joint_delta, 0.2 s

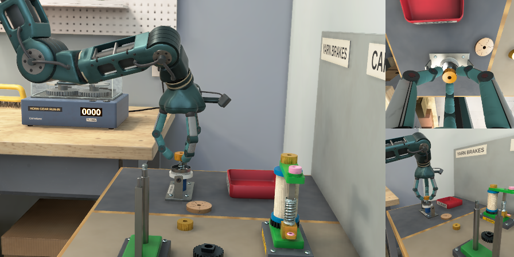R joints 34 19 87 37 -90 115, 473 -187 90, -1 -1 -100, -81 -59 1, 32, tips 0 -25 152, 21 12 152, -21 12 152. Torso joints 810. Camera 105 -1197 365, 36 91 -20, 93 -36 3

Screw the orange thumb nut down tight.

R508565394544347249495t500503500i496498500m504498500
